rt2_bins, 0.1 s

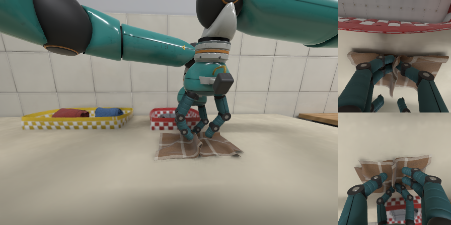R 429 -87 836, 16 3 -99, 1 100 4, 30, tips 0 -24 145, 12 23 146, -12 23 146. L 513 -88 797, -16 4 -99, 2 -100 -4, 0, tips 0 8 143, 12 -8 144, -12 -8 145. Base. Head -3 12. Camera 185 -5 934, 98 -5 -21, -5 -100 0

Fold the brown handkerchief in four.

0 128 128 126 128 128 128 195 128 128 128 128 128 128 128 128 128 128 128 128 128 128 128 255 128 128 128 128 128 128 128 128 128 128 128 128 128 128
